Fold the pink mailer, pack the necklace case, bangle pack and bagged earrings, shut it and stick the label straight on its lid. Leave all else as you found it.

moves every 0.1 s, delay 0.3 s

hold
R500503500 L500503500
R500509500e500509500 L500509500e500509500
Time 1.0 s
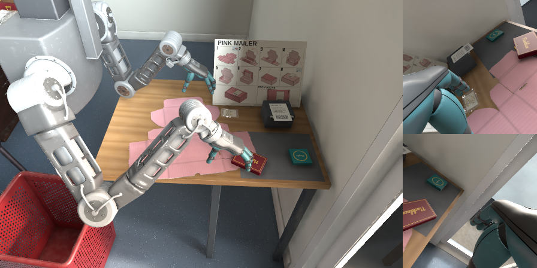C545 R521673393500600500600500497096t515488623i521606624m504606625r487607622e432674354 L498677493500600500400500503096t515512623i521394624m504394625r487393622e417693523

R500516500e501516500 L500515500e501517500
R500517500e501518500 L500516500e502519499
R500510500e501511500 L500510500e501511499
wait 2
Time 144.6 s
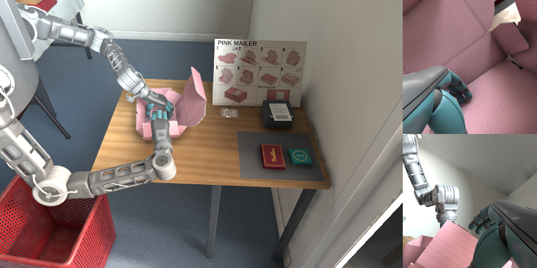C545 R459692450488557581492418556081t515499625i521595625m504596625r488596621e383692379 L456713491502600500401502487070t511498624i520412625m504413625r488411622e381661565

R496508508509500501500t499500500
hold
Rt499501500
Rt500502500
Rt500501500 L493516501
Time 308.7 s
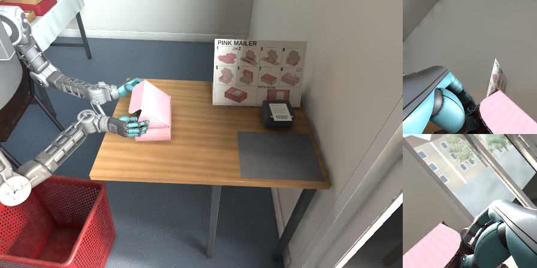C545 R444692458589514543545480413035t515521625i521574625m504569625r486571622e345699383 L442691511593514467465520409002t515464624i521445625m505448626r487451622e310697547

hold
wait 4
R499500500
R492500497500499501500
R483501494
R478500491499499501500
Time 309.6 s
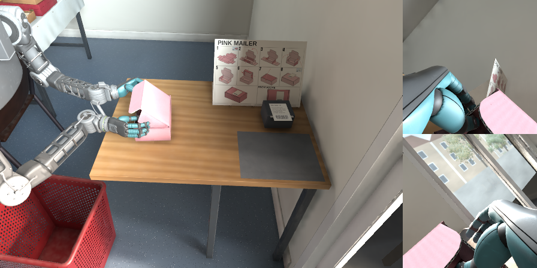C545 R444692458589514543545480413043t515518625i521576625m503575625r487576621e345699383 L442691511593514467465520409002t515464624i521445625m505448626r487451622e310697547

R478497490
R484491490496497503500
R491486492492495506500
R499479493487491510500e506492479
R504475495484489513500e515490479
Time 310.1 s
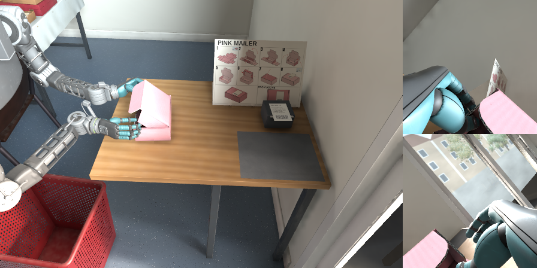C545 R435690454588517545548479415042t515518625i520576625m503575625r487576621e339698376 L442691511593514467465520409002t515464625i521445625m505448626r487451622e311697547

R507473496483487515500e522489481
R508473497483487515500e528489486
R507473498482487515500e533488490
R507474499482487515500e538487495
R507478505482486515500
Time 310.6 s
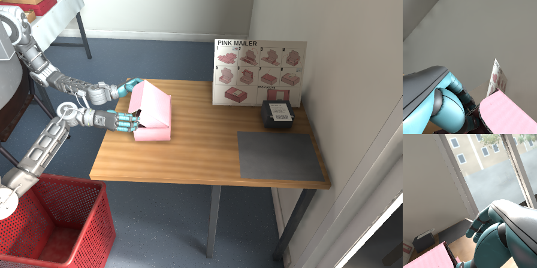C545 R436679452571549552569471433042t515518625i520576625m503575625r487576621e347693366 L442691511593514467465520409002t515464625i521445625m505448626r487451622e310697547

R506482513482486515500
R506487522483487515500
R506492529483487515500
R506495533482487515500
R506495534482487515500e544479540
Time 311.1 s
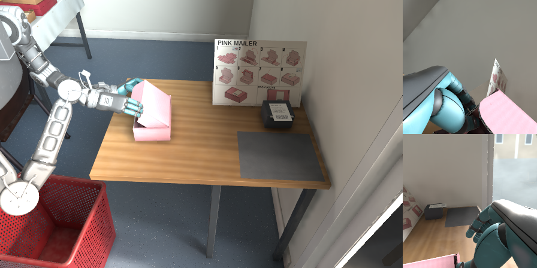C545 R438670456542579544589474462042t515518625i520576625m503575625r487576621e368687371 L442691511593514467465520409002t515464625i521445625m505448626r487451622e310697547

R506495534482487515500
R506495534483487515500e538470538
R505496535483486515500e538461533
R506496534483487515500e537454529
R505499526486490512500e527462523
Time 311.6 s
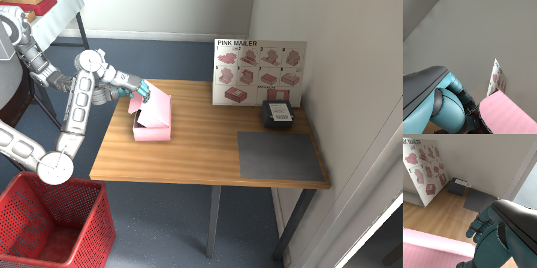C545 R440668471514596523599489488042t515518625i520576625m503575625r487576621e386679389 L442691511593514467465520409002t515464625i521445625m505448626r487451622e311697547

R503503518491493508500e515476515
R500509509496496504500e506490504
R500512502e502497496
R500514499e500500492
R500514499e500500492
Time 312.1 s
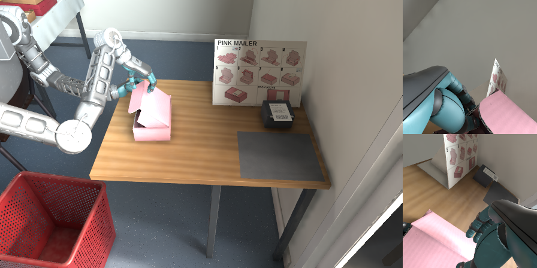C545 R441669484491600499599509507042t515518625i520576625m503575625r487576621e402659403 L442691511593514467465520409002t515464625i521445625m505449626r487451622e310697547

R500514500e500499493
R500514500e501499493
R500509500e501499495 Lt501494498i500504498m500503498r500501500
hold
R499500500
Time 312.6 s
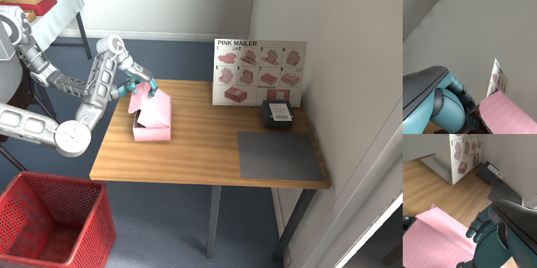C545 R441675484491600499599509507042t515518625i520576625m503575625r487576621e402659400 L442691511593514467465520409002t515464625i521445625m505449626r487451622e311697547

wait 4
R499501499
hold
hold
hold
Lt500497499i500503499m500502499
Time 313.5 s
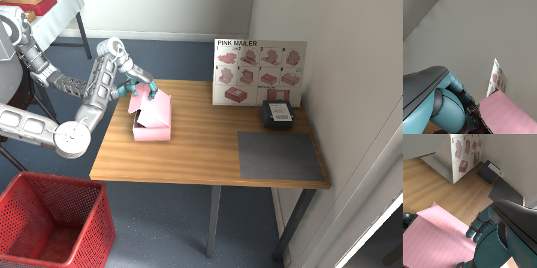C545 R441677484491600499599509507042t515518625i520576625m503575625r487576621e402659399 L442691511593514467465520409002t515463624i521445625m505449625r487451622e311698547

Lt500499500i500501500m500501500
Lt500502500i500498500m500498500r500498500
Lt500504500i500496500m500496500r500496500
Lt500508500i500492500m500486502r500489500
Lt500514500i500484500m500484500r500478500
Rm501500500 Lt500511500i500487500m500488499r500479500
Lt500506500m500492498r501490499
Rm501499500 Lr500496500
hold
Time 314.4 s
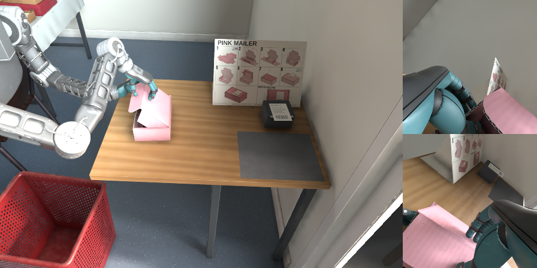C545 R441677484491600499599509507043t515518625i520576625m504576625r487576621e402659399 L442692511593514467464520409030t515476624i522430625m504433626r487431622e310698548

Rm500499500
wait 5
Rm499498500 L496499501
L488498505
L480497509
Rm500499500 L477497510
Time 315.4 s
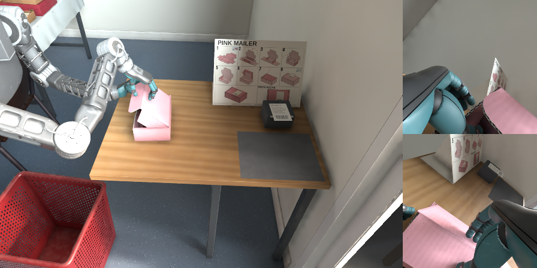C545 R441677484491600499599509507043t515518625i520576625m504576625r487576621e402659399 L442692511593514467464520409035t515478624i522428625m504429625r487428622e310697548

L480496511499500503500
L487496514498500509500
R499501500500500498500 L494494519496500515500e498491519
R498504500500501495500e501497494 L501493522495500521500e511490524
R497507500500501491500 L506493523494500525500e522489525
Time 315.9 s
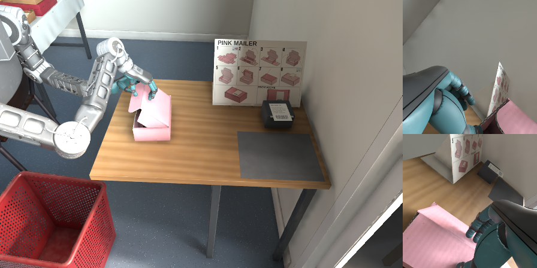C545 R441677484491600499599509507043t515518625i520576625m504576625r487576621e402659399 L432690516592519466463516408035t515478624i522428625m504429625r487428622e301694554

R497509499500500487500m501499500 L508494523493500526500e528489524
R497511500501500485500t500501500 L507494523493501526500e532488522
R497512500501500485500 L506494523494501526500e534489518
R498513500501500486500 L506494521496502525500e534488515
R499515499500500487500m500501500 L504493519499505521500e529485516
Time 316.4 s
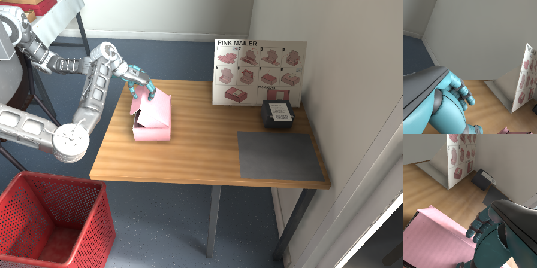C545 R440680484506600500600494507042t515518625i520576625m504574625r487576621e402659396 L433688527580547463462492408035t515478624i522428625m504428625r487428622e308690564

R498515500500500488500 L500492517503510516500
R497515500501500489500m499501500 L495491514507515511500
R496515500501500489500 L492490511511518507500
R496515499500500489500t500502499i501499500 L490490509513521505500
R496514499500500489500 L490490508514522503500
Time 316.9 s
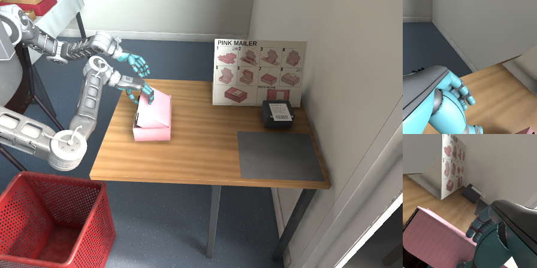C545 R440686484531595502595469506043t515517625i520576625m504576625r487576621e399663391 L433684538552573455457477413035t515478624i522428625m504428625r487428622e323680576

R496512499501500490500 L490489508514523502500
R496510499t501501500i500500501r500498500 L489490507514523502500
R498508500500500501500t501505500i500498500m500498500r500494500 L489490507514522503500
R500506500499500505500t501507499i499495499m500496499 L491491506512519502500
Rt500508499i500496499 L495495504506511501500
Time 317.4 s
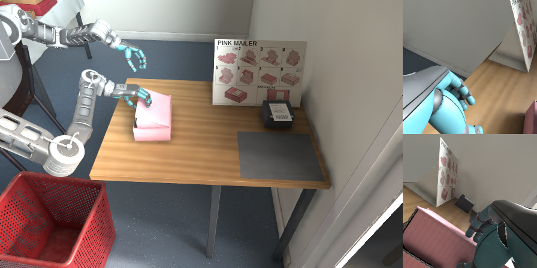C545 R438691484546589503588454506044t515517624i521576625m504577625r487576621e397666389 L428680542531585459430492429035t515478624i522428625m504428625r487428622e320670586

Rr501500500
Rm501497500
hold
R501502500 L500500500
hold
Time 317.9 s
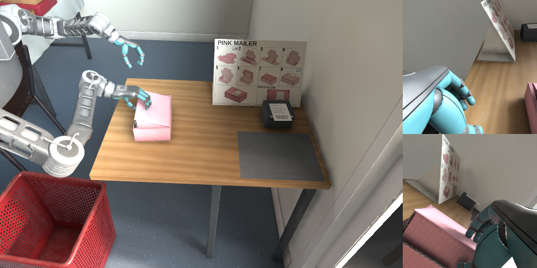C545 R438693484543590503590457506043t515518624i521575625m504576625r488572621e396667389 L424677544521591465416498446035t515478624i522428625m504428625r487428622e318661592

Rm500498500 L500500499
hold
Rt499506500
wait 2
Rt500504499i500499500
Rt500503499m500499500 L499499500501501500500
R498501500500500505500t500501500 L496496502505507501500
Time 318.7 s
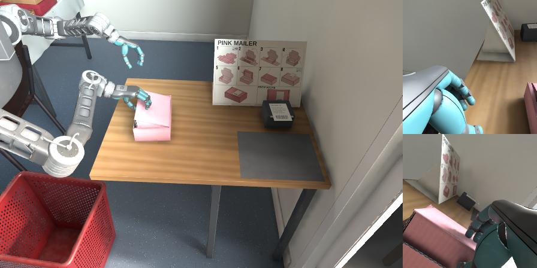C545 R438693484543590503590457506042t515518624i521575625m504576625r488572621e396667389 L424677544521591465416498445035t515478624i522428625m504428625r487428622e318661592

R494501500500500511500t500499500i500501500m500501500r500501500e502498502 L492492505511515502500
R493502500499501516500t500497500i500502500m500502500r500503500 L489490507514521503500
R494503500499500518500t500496500i500504500m500504500r500505500 L488490507514523503500
R494504499499500517500t500486500i500514500m500513500r500517500 L488490507514523503500
R495504499499500515500t500486500i500518499m500516499r500516501 L488490506514523502500
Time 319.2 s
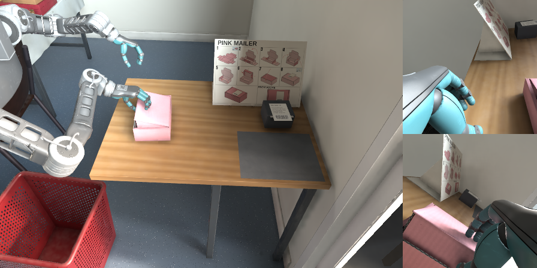C545 R437693484537593503593463506045t515517624i521576625m504578625r488572621e397667389 L422676545516594470411500454035t515478624i522428625m504428625r487428622e317657594

R496505500500500510500m500515499r500514500 L487490506513523502500
R497507500500500505500i500504500m501511499 L487491506513522503500
R496509499i500498501 L492493504509515502500
R496509499m501502501 L497497502504506501500
R496508499i499496501m500499501
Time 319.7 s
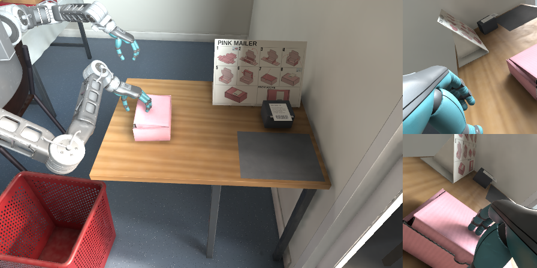C545 R433695484512599501599488507077t515503624i521594625m504595624r488590622e397667391 L415671549503600492400502494035t515478624i522428625m504428625r487428622e314643600

R496508499i499495500m500497501
R496508500i499495500m500495501
R497507500i500495500m500493501
R498506500m500492501
Ri500496501m500491501
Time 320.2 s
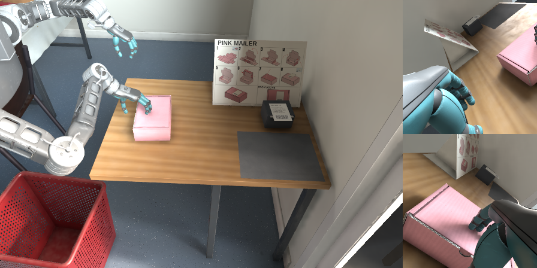C545 R431698483511599501599489507082t515501624i521595625m504601625r488593621e396669391 L413669550500600500400500508035t515478624i522428625m504428625r487428622e314638601

Rm500490501
Rm500489501
Rm500489501
R497506499i501497500m500489500
Rm500488500
Ri501498500
Rm500489501 L498501499
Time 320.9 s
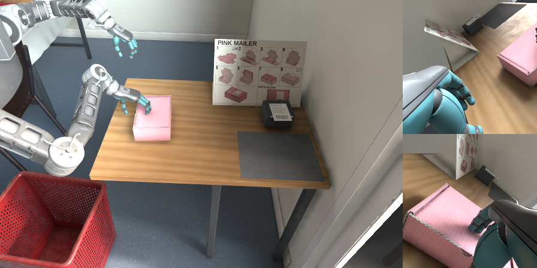C545 R431698484512599501599488507078t515501624i520591626m504597625r488593621e395669391 L413669550500600500400500508035t515478624i522428625m504428625r487428622e314639601

L497501499
hold
Ri500499500
Ri500500501
Ri500501500m500489501
R497503499
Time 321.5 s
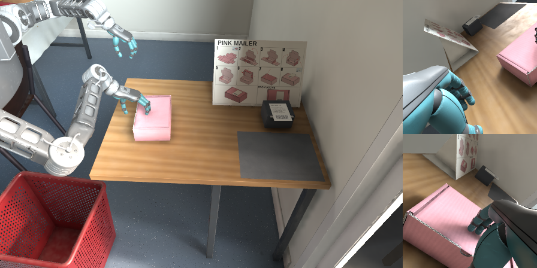C545 R431698484512599501599488507076t515501624i521590625m504595625r488593621e395669391 L413669550500600500400500508035t515478624i522428625m504428625r487428622e314638601

R497497499e503496500
R497489499i500501500e505493500
R500481496500499502500 L499500500
R502473491500497502500m500505499
R504467481500494504500m500508499
R504462473499491506500
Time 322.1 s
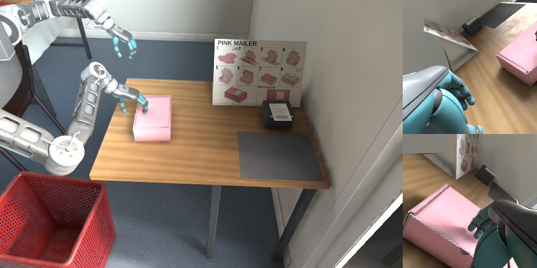C545 R430696483510599500599490507072t515501624i521592626m504584626r488593621e396668391 L413669550500600500400500508035t515478624i522428625m504428625r487428622e314638601

R504459467499489506500m500504500
R503464471499490505500
R502479484
R500494496500499502500
R500500501500500501500e502496499
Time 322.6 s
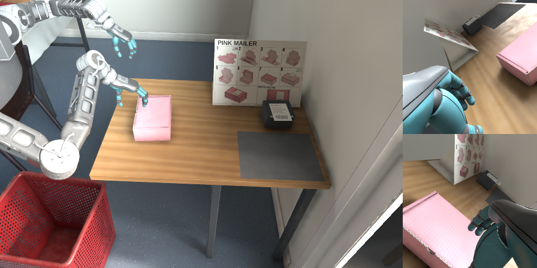C545 R432677471503600500598497521076t515501624i521592626m504592625r488593621e399661381 L413669550500600500400500508035t515478624i522428625m504428625r487428622e313638601

hold
hold
B502499501
B508498505
B518497512
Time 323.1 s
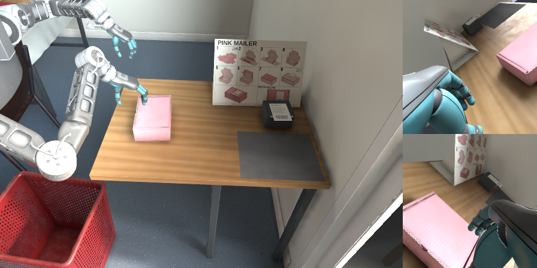C545 R432674468500600500597500524076t515501624i521592626m504592625r488593621e399658377 L413669550500600500400500508035t515478624i522428625m504428625r487428622e313638601

R502499500 B530495519
B541492526
B551490531
B558488536
B562485539
